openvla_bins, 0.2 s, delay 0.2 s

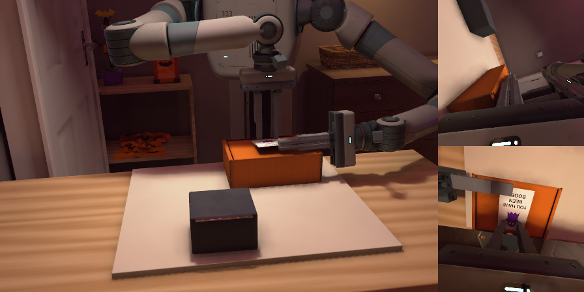R 122 -31 1121, 4 94 35, -99 7 -8, 30. L 152 -4 1042, -99 10 -8, -8 -98 -18, 0. Base. Camera 470, -4 -94 -35

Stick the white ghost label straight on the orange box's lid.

128 129 128 128 128 128 59 128 128 128 128 128 128 0 128 128 128
